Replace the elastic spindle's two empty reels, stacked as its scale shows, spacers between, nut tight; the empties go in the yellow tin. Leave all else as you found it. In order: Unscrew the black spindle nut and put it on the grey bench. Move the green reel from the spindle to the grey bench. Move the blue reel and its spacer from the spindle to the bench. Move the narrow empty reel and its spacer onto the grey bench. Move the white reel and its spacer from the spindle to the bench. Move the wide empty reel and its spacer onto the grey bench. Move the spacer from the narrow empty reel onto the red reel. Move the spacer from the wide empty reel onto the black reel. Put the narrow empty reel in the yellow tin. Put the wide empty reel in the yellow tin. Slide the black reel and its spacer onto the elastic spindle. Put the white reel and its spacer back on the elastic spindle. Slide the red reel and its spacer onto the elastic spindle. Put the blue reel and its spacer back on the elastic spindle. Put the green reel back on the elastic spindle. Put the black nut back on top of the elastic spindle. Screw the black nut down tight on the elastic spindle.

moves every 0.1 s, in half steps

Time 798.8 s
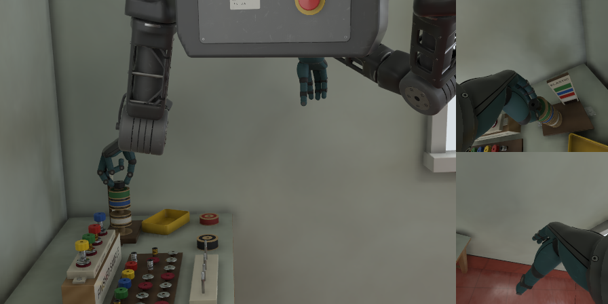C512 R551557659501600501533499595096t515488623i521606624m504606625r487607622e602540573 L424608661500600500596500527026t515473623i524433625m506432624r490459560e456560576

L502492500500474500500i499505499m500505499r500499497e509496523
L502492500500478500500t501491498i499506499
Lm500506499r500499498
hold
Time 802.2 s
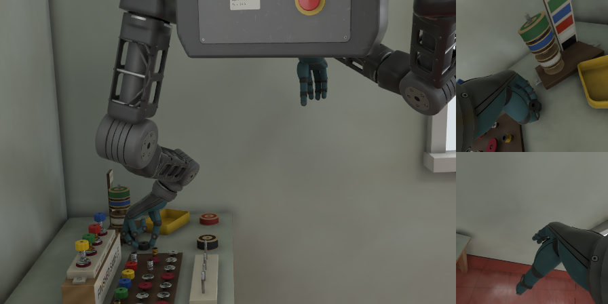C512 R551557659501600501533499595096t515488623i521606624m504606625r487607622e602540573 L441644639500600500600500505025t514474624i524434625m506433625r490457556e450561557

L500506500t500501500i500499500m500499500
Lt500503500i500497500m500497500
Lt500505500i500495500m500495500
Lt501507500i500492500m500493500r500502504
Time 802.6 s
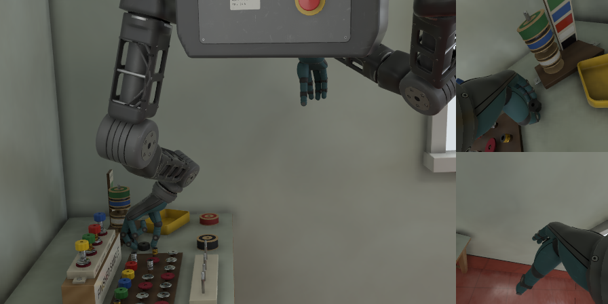C512 R551557659501600501533499595096t515488623i521606624m504606625r487607622e602540573 L441644639500600500600500505034t514478624i524430625m506429625r490457556e450561557

Lt501504500i500494500r500501505
Lr500501505
Lr500501505
Lr500501505
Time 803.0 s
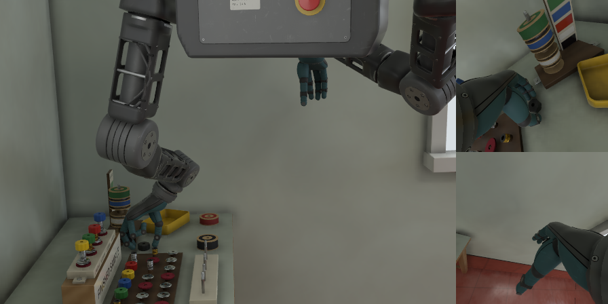C512 R551557659501600501533499595096t515488623i521606624m504606625r487607622e602540573 L441644639500600500600500505041t515481624i524425625m506425625r490459563e450561557

Lr500501504
hold
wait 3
L500502498
hold
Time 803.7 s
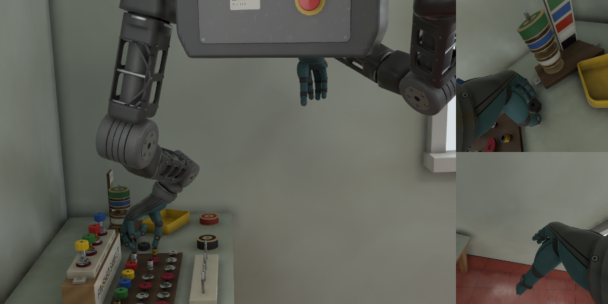C512 R551557659501600501533499595096t515488623i521606624m504606625r487607622e602540573 L441644639500600500600500505041t515481624i524425625m506425625r490460566e450561557

hold
hold
L500472500t500506500i500494500m500494500
L500444500t500512500i500488500m500488500
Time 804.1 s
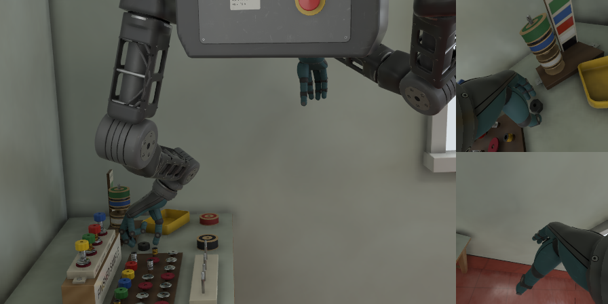C512 R551557659501600501533499595096t515488623i521606624m504606625r487607622e602540573 L441641639500600500600500504048t515484624i524422625m506422625r490460566e450561556

L498418502
L498404502e474490481
L495396505504504501500
L489402509508508499500
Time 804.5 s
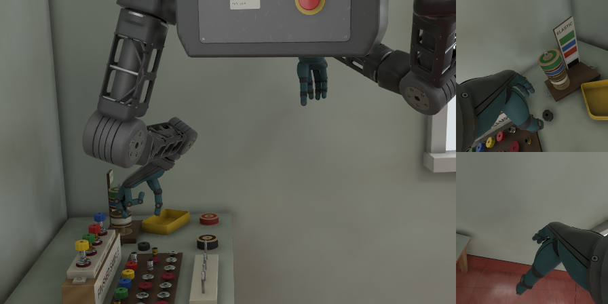C512 R551557659500600501533499595096t515488623i521606624m504606625r487607622e602540573 L441621639500600502600500502065t515493624i524413625m506413625r490460566e445559551

L484420514514514498500
L477438523521520497500
L470456528525522495500
L468468532527524495500e453474470
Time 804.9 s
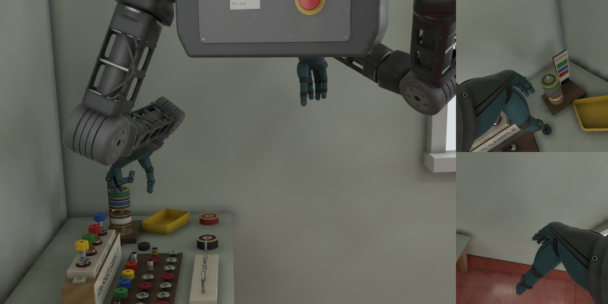C512 R551557659500600501533499595096t515488623i521606624m504606625r487607622e602540573 L436609645504599517599498488065t515493624i524413625m506413625r490460566e438556545

L467478536529524496500e453474474
L463482540529524496500
L460488545527524495500
L457492549525522495500
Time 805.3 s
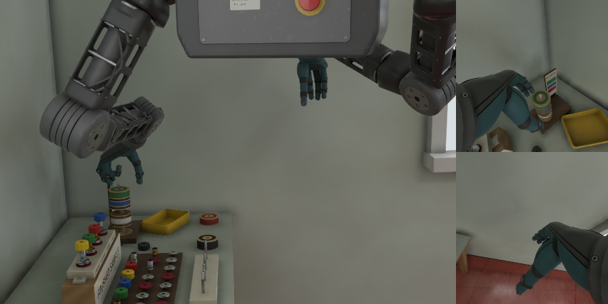C512 R551557659500600501533499595096t515488623i521606624m504606625r487607622e602540573 L429605654512593534595499470065t515493624i524413625m506413625r490460566e429551541

L460500547517516496500
L467504538508508499500
L481504524504502501500
hold
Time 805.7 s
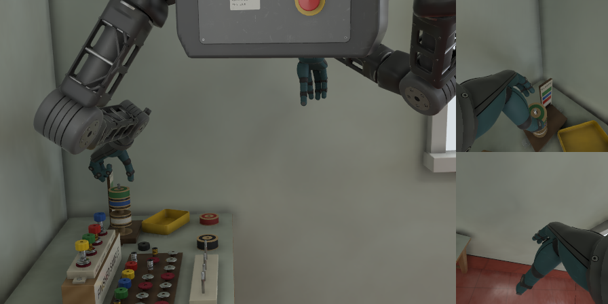C512 R551557659501600501533499595096t515488623i521606624m504606625r487607622e602540573 L423605661515591539594500465065t515493624i524413625m506413625r490460566e426549543

hold
hold
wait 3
L502502498
hold
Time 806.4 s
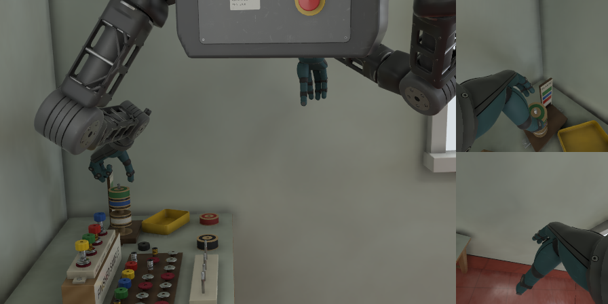C512 R551557659501600501533499595096t515488623i521606624m504606625r487607622e602540573 L423605661514591539594500465065t515493624i524413625m506413625r490460566e426549543

hold
hold
L500520500e499498504
L502540500
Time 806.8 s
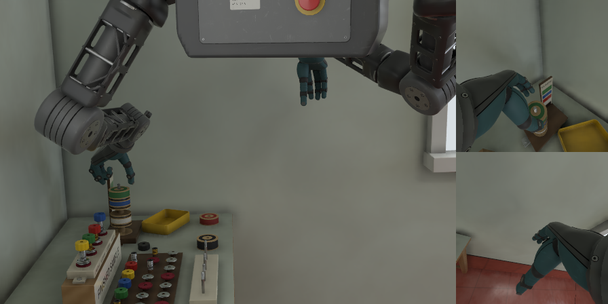C512 R551557659501600501533499595096t515488623i521606624m504606625r487607622e602540573 L423608661514591539594500465065t515493624i524413625m506413625r490460566e426549543

L502544502
L502536500
L500518500
L500506500
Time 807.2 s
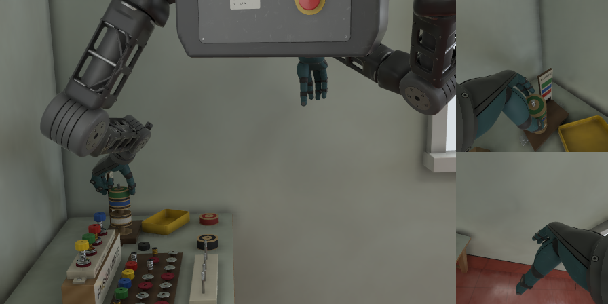C512 R551557659501600501533499595096t515488623i521606624m504606625r487607622e602540573 L423614661514591539594500465065t515493624i524413625m506413625r490460566e428551544

hold
Lt500493500i500505500m500505500
hold
Li500505500m500505500
Lt500495500i500505500m500505500
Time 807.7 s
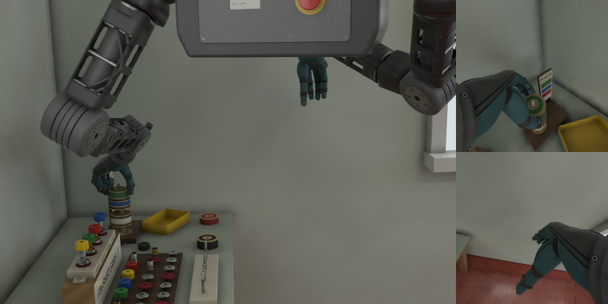C512 R551557659501600501533499595096t515488623i521606624m504606625r487607622e602540573 L424614661514591539594500465054t515488624i524419625m506418625r490460566e428551545

Lt500501500i500505500m500505500
Li500505500m500505500
Lt500499500i499500500m500501500
Lt501493500i499501500r500500499
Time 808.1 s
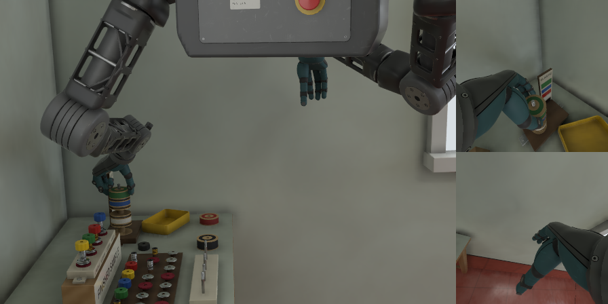C512 R551557659501600501533499595096t515488623i521606624m504606625r487607622e602540573 L423614661514591539594500465052t515489624i524423625m506422625r490460566e428551545

Lt501487499i499503499m500502499r500500497
Lt501487499i500505499m500505499
L500496500i500506499r500500497
L498478500t500488499i500507500m500506499r500500497
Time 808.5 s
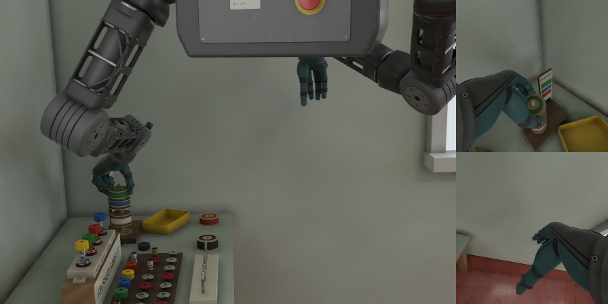C512 R551557659501600501533499595096t515488623i521606624m504606625r487607622e602540573 L424614661514591539594500465049t515486624i524422625m506421625r490459562e428551544

L498456500
L496440499r500500497e477484493
L489438494i499506499
L461470473500504500500r500499497
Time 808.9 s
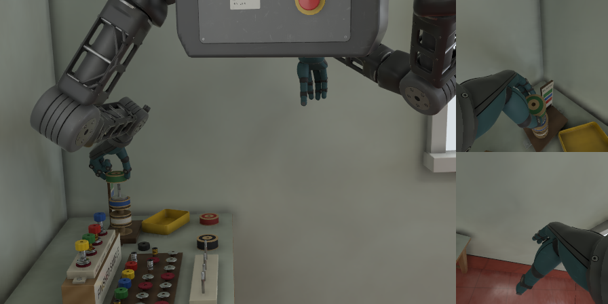C512 R551557659501600501533499595096t515488623i521606624m504606625r487607622e602540573 L423603661514591539594500465049t515486624i524423626m506422625r490459559e424548543

L436510451500508500500
L423544440500512500500
L425562444500514500500r500499498e473462460
L430574449500516500500e475468475
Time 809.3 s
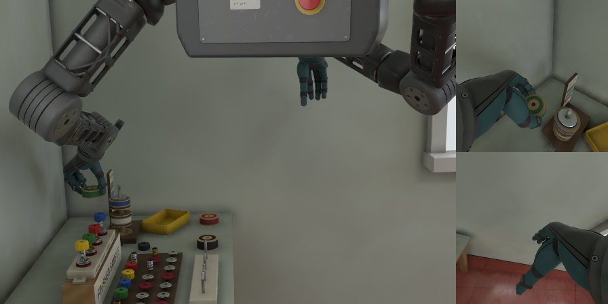C512 R551557659500600501533499595096t515488623i521606624m504606625r487607622e602540573 L409610650517591538591500458049t515486624i524423625m506422625r490458557e419541533

L436578451500516500500e480476485
L441584454500514500500
L449586459500512500500
L465576471500508500500
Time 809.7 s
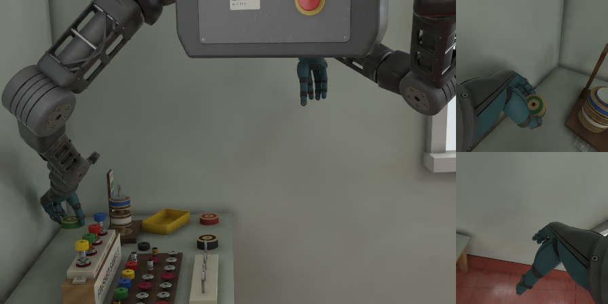C512 R551557659501600501533499595096t515488623i521606624m504606625r487607622e602540573 L395629640522591536585500448049t515486624i524423625m506422625r490458556e416538532

L482558484500504500500
L495532495
L500512498
hold
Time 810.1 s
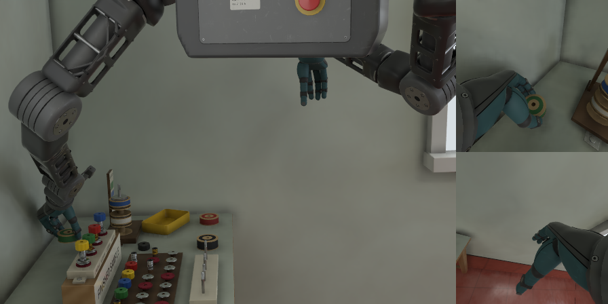C512 R551557659501600501533499595096t515488623i521606624m504606625r487607622e602540573 L394635638522591535585500447049t515486624i524423625m506422625r490458556e418541534

L500500500
L500502502
L500520500498500500500
L502538500
L502542500498500502500
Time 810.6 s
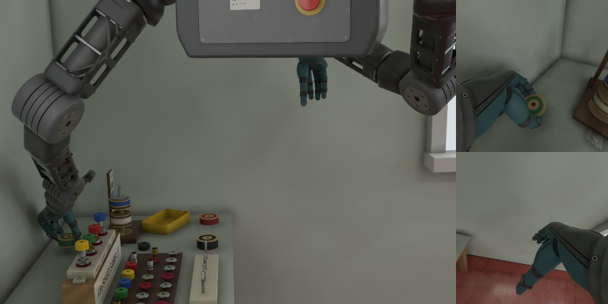C512 R551557659501600501533499595096t515488623i521606624m504606625r487607622e602540573 L394639638522591535585499447049t515486624i524423625m506422625r490458556e420543536

L502532500498500502500t501490499i499504499m500504499r500499500
L502518500t500497500i500501500m500501500r500499500
Lt500501500i500499500m500499500r500501500
Lt500503500i500497500m500497500r500501500
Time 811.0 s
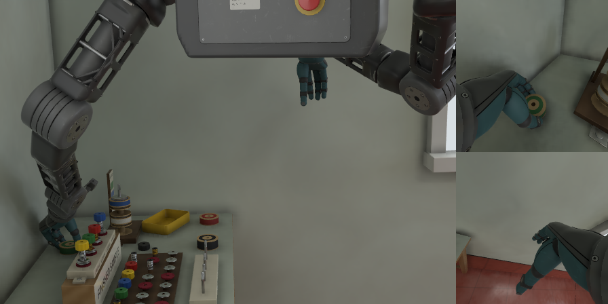C512 R551557659501600501533499595096t515488623i521606624m504606625r487607622e602540573 L394643638521592534585500447051t515487624i524422625m506421625r490457556e422545538

Lt500505500i500495500m500495500
Lt500506500i500492500m500492500r500501504
Lt500504500i500495500m500492500r500501505
Lt500501500m500493500r500501505
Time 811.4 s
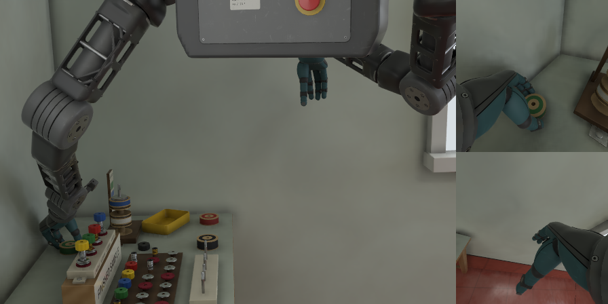C512 R551557659501600501533499595096t515488623i521606624m504606625r487607622e602540573 L394643638521592534585500447062t515492624i524415625m506416625r490459558e422545538

Lm500495500r500501506
Lr500501505
Lm500498501
Lm500500501
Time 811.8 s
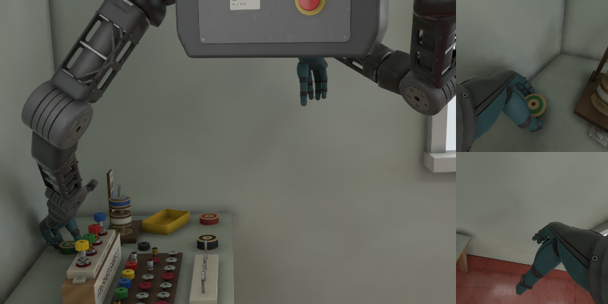C512 R551557659501600501533499595096t515488623i521606624m504606625r487607622e602540573 L394643638521592534585500447065t515493624i524414625m506411625r490460565e422545538

Lr500500501
L500496500t500501500i500499500
L505474505
L514448514m500501500e476474485
L534430531500496500500e484480484
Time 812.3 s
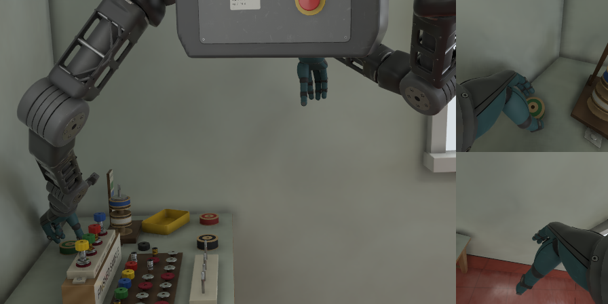C512 R551557659501600501533499595096t515488623i521606624m504606625r487607622e602540573 L395638639521592534585500447066t515493624i524414625m506411626r490460566e420543536

L557424544500490498500e502498488
L570422551502486498500m500501500e519514496
L570422553502482500500e528522506
L568422553502482500500
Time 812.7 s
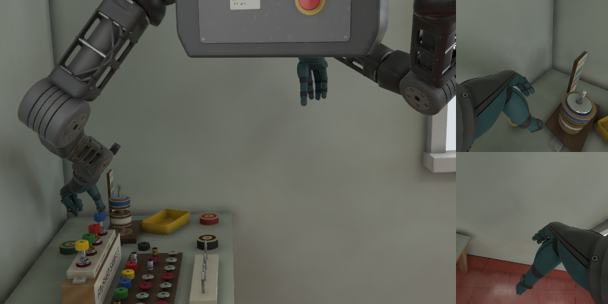C512 R551557659501600501533499595096t515488623i521606624m504606625r487607622e602540573 L408622649518591536590500456066t515493624i524413625m506412626r490460566e423544535

L570426553502484500500
L568432551502488500500
L562446548500492500500e521524539
L538488531500496500500e514516530
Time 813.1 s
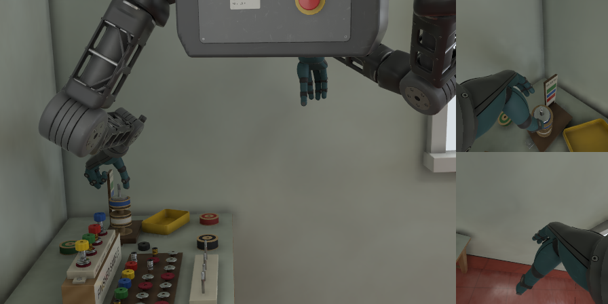C512 R551557659501600501533499595096t515488623i521606624m504606625r487607622e602540573 L422608660515591539593500464065t515493624i524413625m506413626r490460566e429551541

L513528512e512512516
L502534498
hold
hold
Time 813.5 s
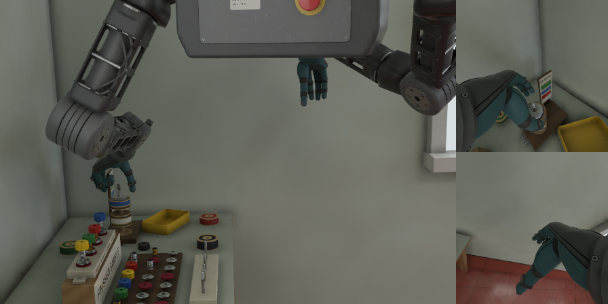C512 R551557659501600501533499595096t515488623i521606624m504606625r487607622e602540573 L424612661514591539594500465065t515493624i524413625m506413626r490460566e431552543

hold
hold
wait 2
L498500502
hold
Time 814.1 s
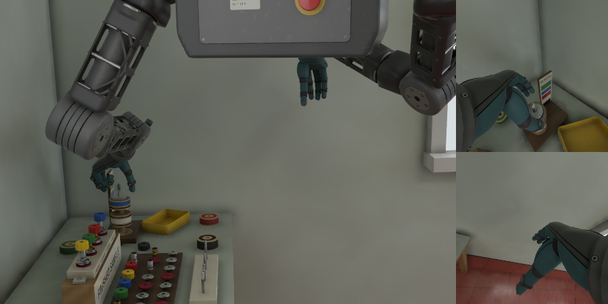C512 R551557659501600501533499595096t515488623i521606624m504606625r487607622e602540573 L423612661514591539594500465065t515493624i524413625m506413626r490460566e430552544

hold
hold
L500518498
L500536498
L500540498
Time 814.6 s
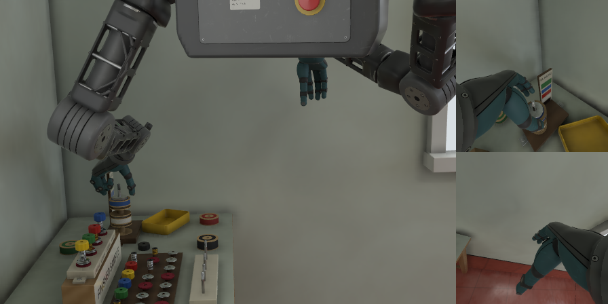C512 R551557659501600501533499595096t515488623i521606624m504606625r487607622e602540573 L423616661514591539594500465065t515493624i524413625m506413626r490460566e432553544

L502530500
L500516500
L500506500
hold
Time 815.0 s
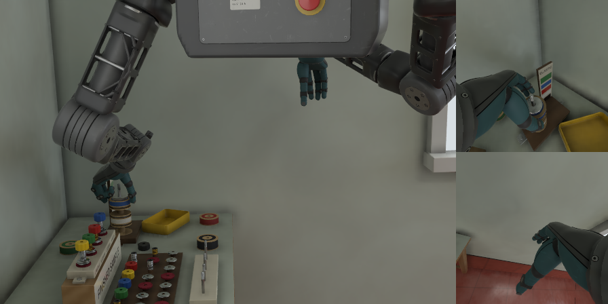C512 R551557659501600501533499595096t515488623i521606624m504606625r487607622e602540573 L423620661514591539594500465065t515493624i524413625m506413626r490460566e433554545

L500500500t500495500i500505500m500505500
hold
Li500505500m500505500
Lt500496500i500505500m500505500
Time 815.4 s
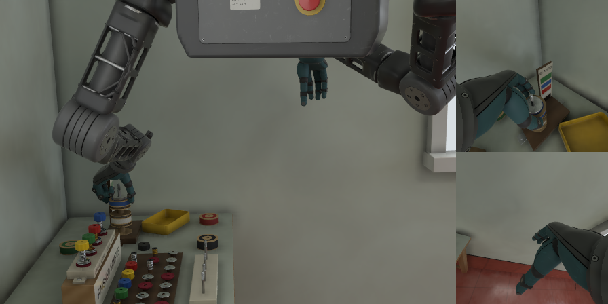C512 R551557659501600501533499595096t515488623i521606624m504606625r487607622e602540573 L423620661514591539594500465056t515489624i524419625m506418626r490460566e433554545

Lt500496500i500505500m500506500
Lt500501500i500505500m500506500
Li500501500m500501500
Lt500495500i500501500m500501499
Lt501488499i500503500m500502499r500500498
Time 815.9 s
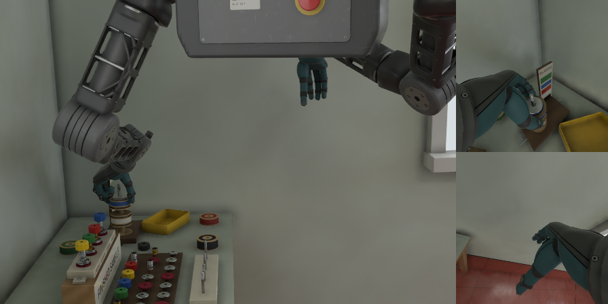C512 R551557659501600501533499595096t515488623i521606624m504606625r487607622e602540573 L423620661514591539594500465052t515489624i524423625m506422626r490460566e433554545

Lt501486499i499505500m500504499r500500497
L500496500i499506499m500505499r500500497
L500476500t501488499i499508499m500507499r500500497
L498454502r500500497e481488493
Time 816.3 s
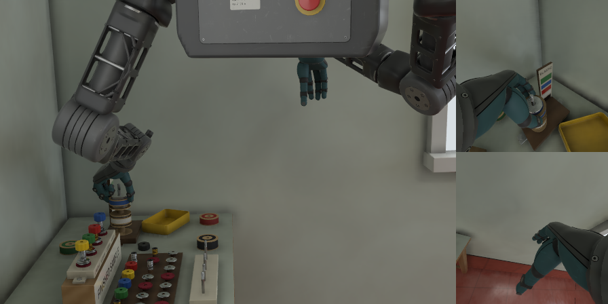C512 R551557659501600501533499595096t515488623i521606624m504606625r487607622e602540573 L423618661514591539594500465049t515486624i524423625m506422625r490460563e433554544

L498438502r500500497e475484493
L494432499r500500497
L480436497
L459452493500504500500t500487498i500506499r500499497
